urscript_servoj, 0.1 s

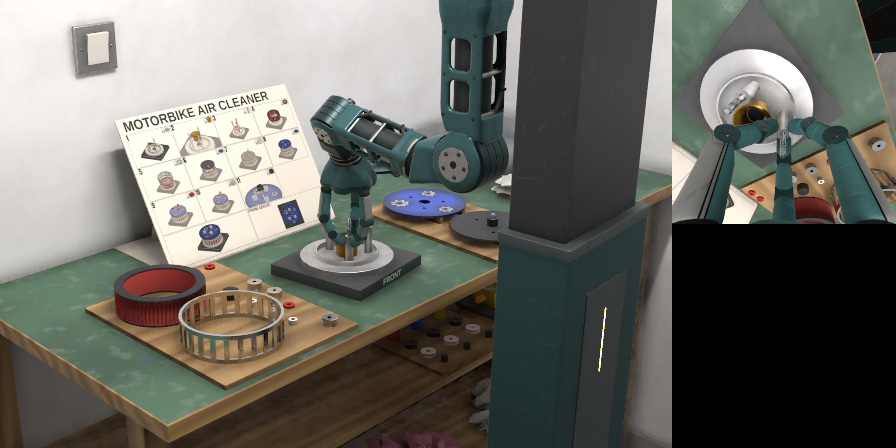R joints 0 -9 109 -37 -84 -114, 351 -63 884, 0 0 -100, -39 92 0, 13, tips 0 -16 152, 13 7 152, -11 7 153. Torso joints 811. Base. Camera -730 1197 1541, 62 -70 -36, -75 -66 0
servoj([-0.0082, -0.1623, 1.9095, -0.6409, -1.4617, -1.9897])
rq_move(233)
set_thumb([0.000, -0.016, 0.152])
set_index([0.013, 0.007, 0.152])
set_middle([-0.011, 0.007, 0.153])
set_torso([0.811])
set_base([0.000, 0.000, 0.0000])

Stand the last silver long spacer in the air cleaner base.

servoj([-0.0084, -0.1604, 1.9513, -0.6387, -1.4969, -2.0154])
rq_move(224)
set_thumb([0.000, -0.021, 0.152])
set_index([0.016, 0.009, 0.152])
set_middle([-0.015, 0.009, 0.153])
